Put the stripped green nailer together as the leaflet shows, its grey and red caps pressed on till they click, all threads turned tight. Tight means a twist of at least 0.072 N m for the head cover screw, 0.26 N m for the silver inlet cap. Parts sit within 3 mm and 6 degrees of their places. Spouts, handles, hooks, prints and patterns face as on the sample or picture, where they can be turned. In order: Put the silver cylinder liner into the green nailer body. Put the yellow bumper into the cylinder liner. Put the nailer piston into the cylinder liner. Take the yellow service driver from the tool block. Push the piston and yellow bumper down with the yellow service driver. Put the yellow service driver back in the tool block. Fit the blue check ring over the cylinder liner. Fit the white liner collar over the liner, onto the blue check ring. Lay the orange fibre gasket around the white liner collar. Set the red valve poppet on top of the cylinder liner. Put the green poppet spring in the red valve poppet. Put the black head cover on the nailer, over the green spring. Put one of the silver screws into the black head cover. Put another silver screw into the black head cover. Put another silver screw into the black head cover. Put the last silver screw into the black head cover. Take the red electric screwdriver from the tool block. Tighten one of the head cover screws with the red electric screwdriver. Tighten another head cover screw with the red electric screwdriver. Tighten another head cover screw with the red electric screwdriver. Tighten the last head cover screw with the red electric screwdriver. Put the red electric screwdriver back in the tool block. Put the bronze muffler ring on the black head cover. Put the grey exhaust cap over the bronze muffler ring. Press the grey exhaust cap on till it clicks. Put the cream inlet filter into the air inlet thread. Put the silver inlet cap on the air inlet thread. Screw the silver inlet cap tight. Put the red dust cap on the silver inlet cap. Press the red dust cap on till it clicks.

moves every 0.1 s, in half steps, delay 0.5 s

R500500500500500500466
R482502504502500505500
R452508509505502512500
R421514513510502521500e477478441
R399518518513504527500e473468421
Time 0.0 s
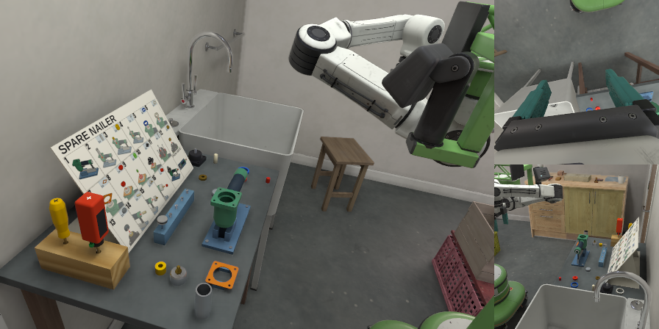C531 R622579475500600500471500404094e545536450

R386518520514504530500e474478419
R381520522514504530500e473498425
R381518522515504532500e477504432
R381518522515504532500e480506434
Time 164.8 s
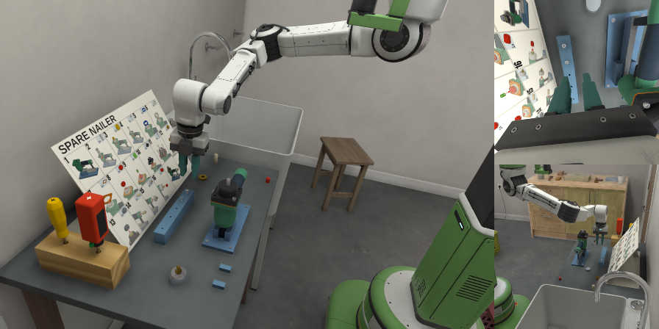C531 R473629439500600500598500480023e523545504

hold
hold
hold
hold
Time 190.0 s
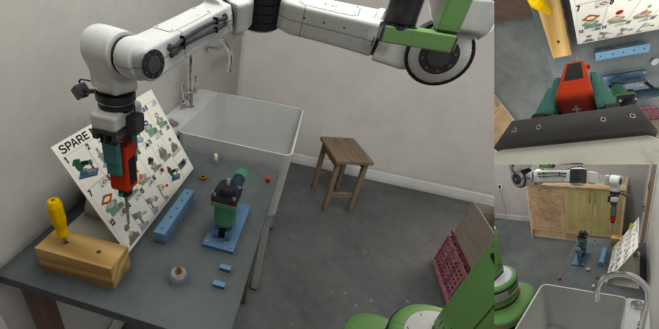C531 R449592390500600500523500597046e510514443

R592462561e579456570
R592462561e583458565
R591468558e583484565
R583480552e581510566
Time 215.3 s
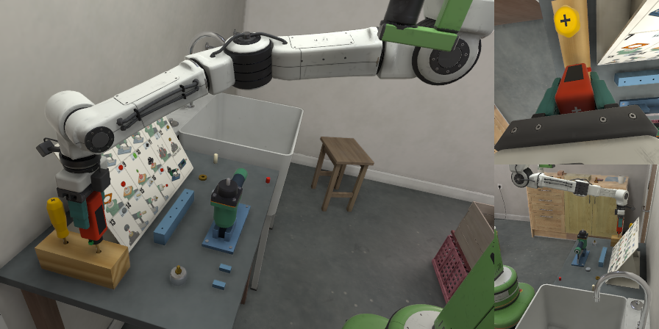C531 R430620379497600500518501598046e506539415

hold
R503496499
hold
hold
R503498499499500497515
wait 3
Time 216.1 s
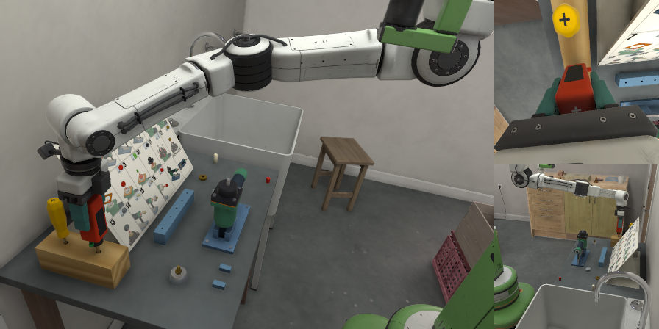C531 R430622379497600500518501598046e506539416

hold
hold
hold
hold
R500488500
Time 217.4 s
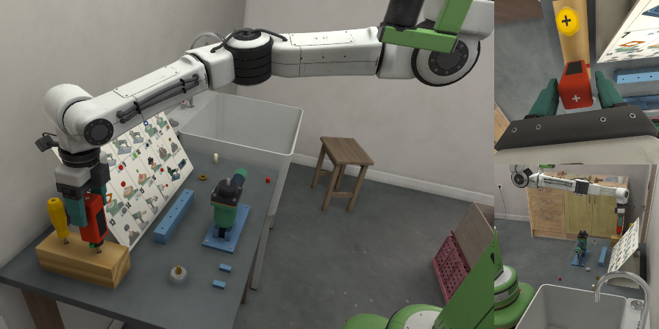C531 R430617378498600500518501598061e506537417

R541510586501516498500e525490596
R543536592499514497500e532504595
R543542592498512499500e535510590
R542548589498510499500e537516582
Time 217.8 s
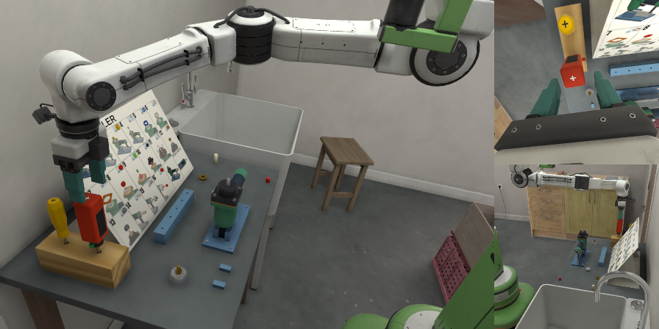C531 R432602381498600500520501598053e505528423

R541548591501510498500e538518574
R539546590501510498500e539518568
R540546588500512500500e544518568
R542546589500512500500e546518564
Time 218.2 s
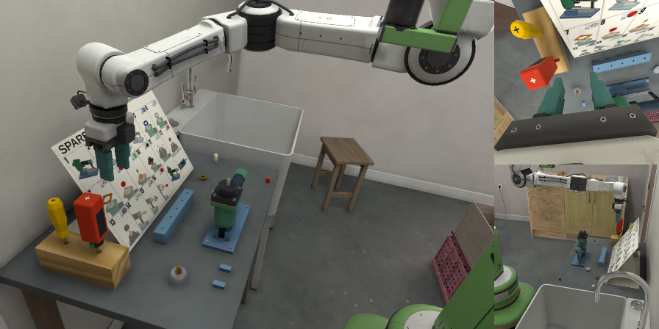C531 R440604399498600500531501595044e510525443

R542548589501510498500e547520558
R539546590501510498500e544520550
R539546590500512500500e545520548
R541546591500512500500e548520547
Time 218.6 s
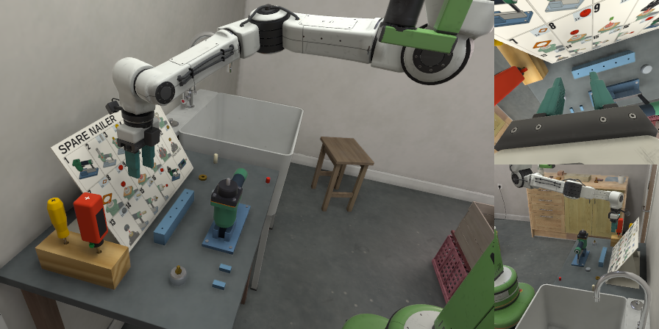C531 R447613416499600500537500593044e518528459

R542546589500510500500e549522545
R542546589500510500500e545522539
R542546589500512500500
R541546591500512500500
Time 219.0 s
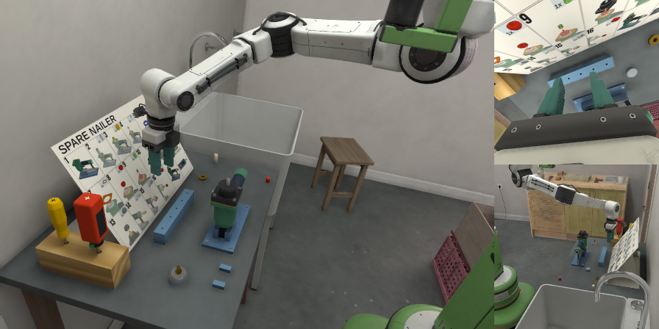C531 R457624437499600500546500589044e527533471

R539548590500512500500
R540548588501512498500e539522520
R541548586501512498500e536522517
R537550582500510500500e532526512
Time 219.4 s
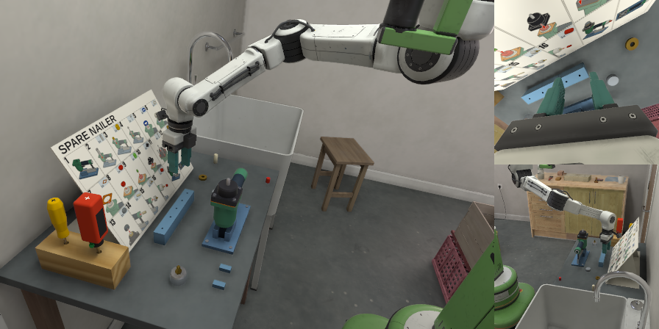C531 R464633453499600500552500586044e538537480

R531552570500510500500e524532506
R521546542e513530497
R508536515e500524491
R501520503
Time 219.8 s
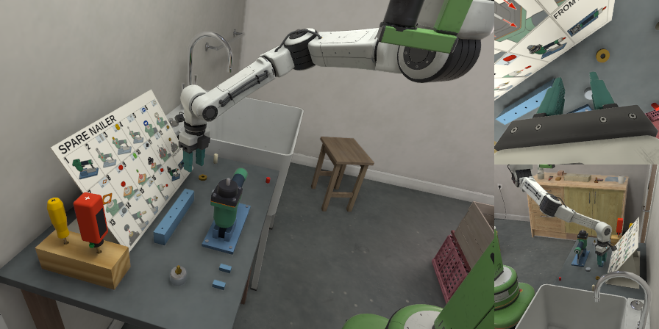C531 R474644474500600500560500580044e547543486

hold
R500500500
hold
hold
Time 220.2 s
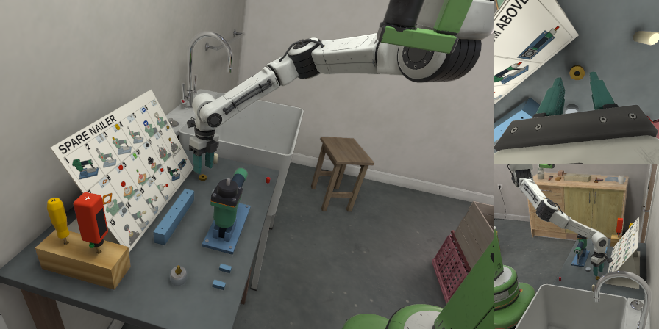C531 R479653486500600500564500577044e552549487

hold
hold
R498500499
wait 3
R502512501500502500500
R503526499
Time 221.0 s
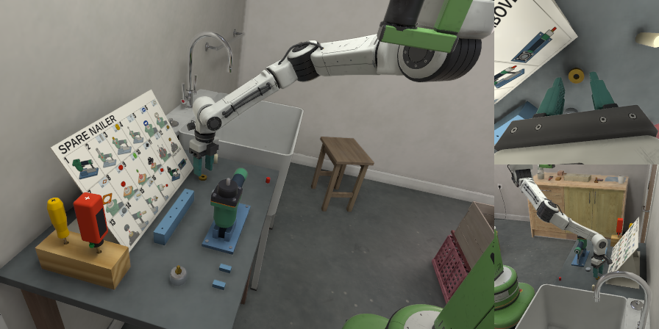C531 R479656487500600500564500577044e551551486

R501532498
R501526498
R502516501
hold
R500500500
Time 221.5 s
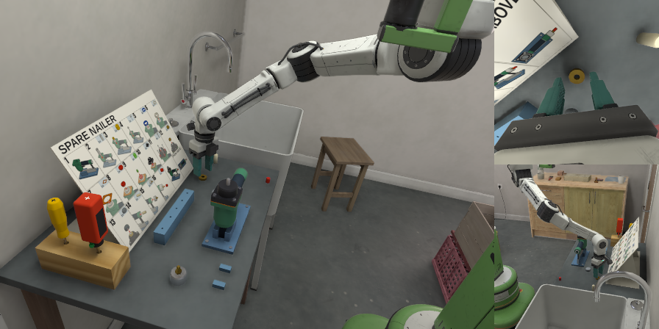C531 R479657487500600500565500576044e551551486

R501498498500500500477
hold
hold
R500500500
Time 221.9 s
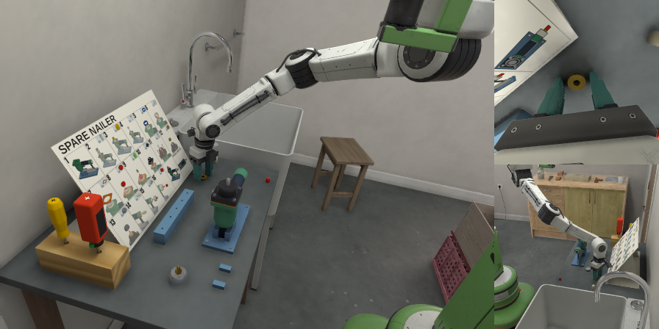C531 R479663487500600500565500576044e550555484

hold
hold
hold
hold
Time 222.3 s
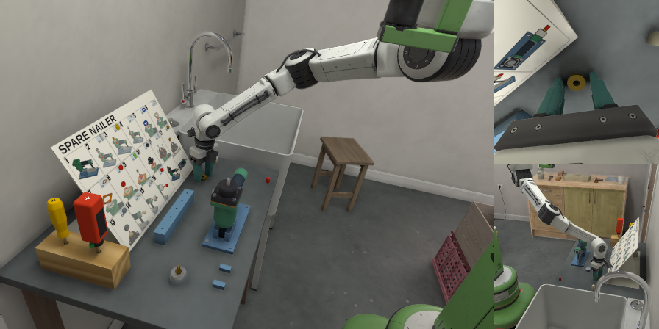C531 R479663487500600500565500576044e550555484

hold
R500500500500500500490
hold
hold
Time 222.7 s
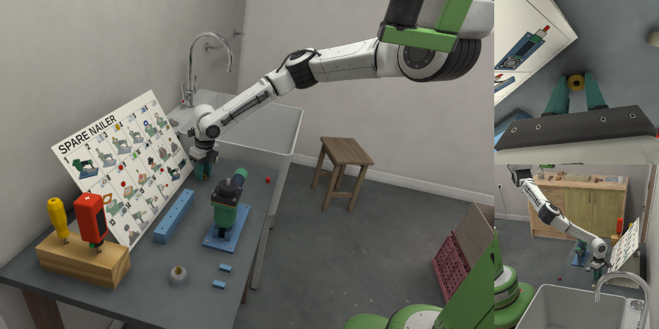C531 R479663487500600500565500576029e550555484

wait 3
R500494500
R502484496
R506466485
R510448467e516458526
R517436446e518448530
R522432431e516448526
R525432421
R524432418
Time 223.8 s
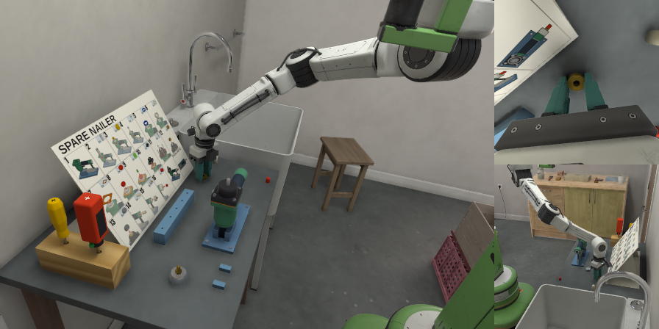C531 R480661486500600500565500576028e551555484

R526434419
R526434419
R524434418
R524434418e490460502
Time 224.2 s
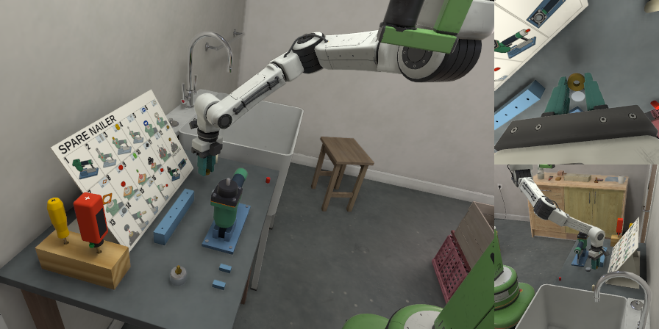C531 R483648474500600501565500576028e554545490

R524434418
R526434419
R526434419
R527436417
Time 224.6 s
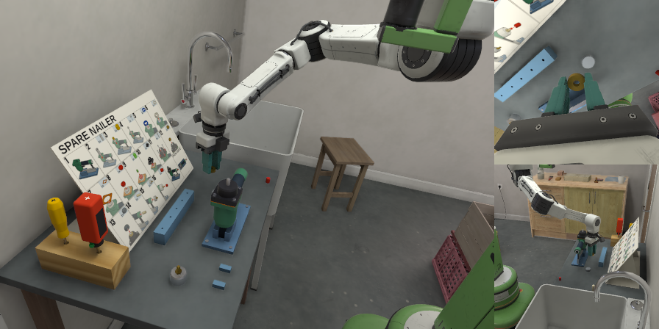C531 R488634457500600500565500576028e556537493

R525436416
R525440416
R524458418
R522482426e458498472
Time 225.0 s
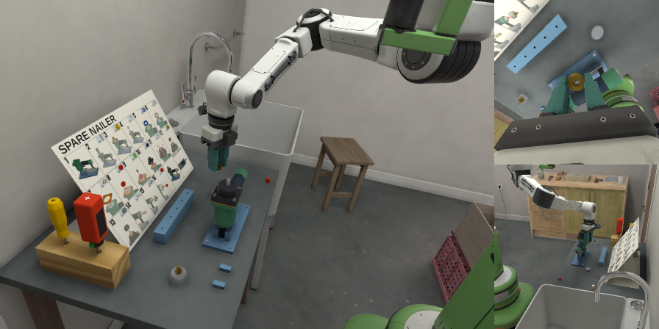C531 R494620440500600500565500576028e554529493

R515508454e473506482
R506524483
R503522499
R500506500
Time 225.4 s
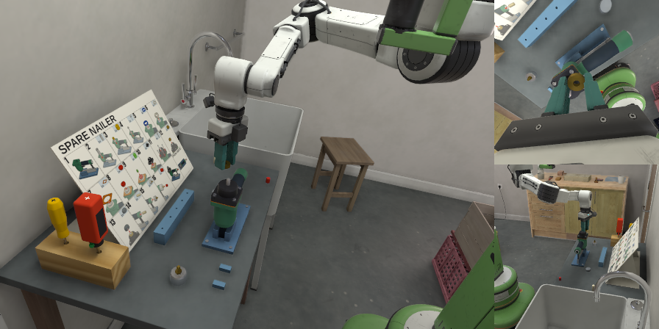C531 R499607422500600500565500576028e548524490

hold
hold
R500500500
R501502498
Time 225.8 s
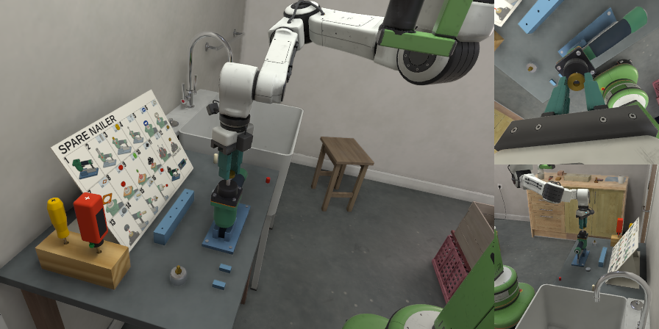C531 R502609414500600500565500576028e542525486

R501506498
R501510498
R501510498
R501510498
R500510500
R500512500
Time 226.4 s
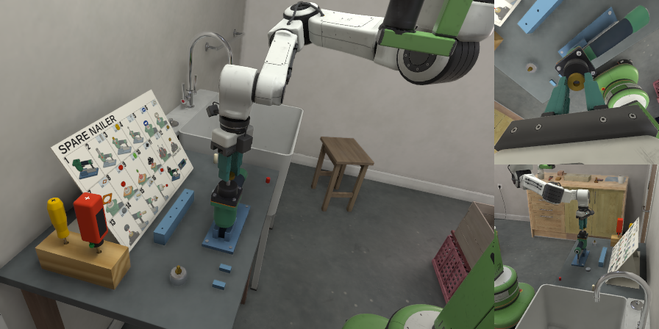C531 R502610414500600500565500576028e542526486

R500512500
R500512500
R500510500
R500506500
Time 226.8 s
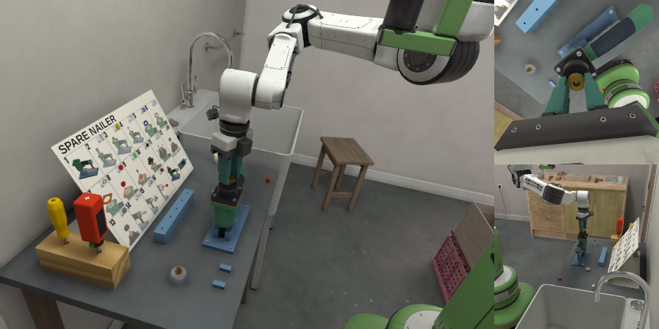C531 R502612414500600500565500576028e542528485

hold
hold
R500500500500500500511
hold
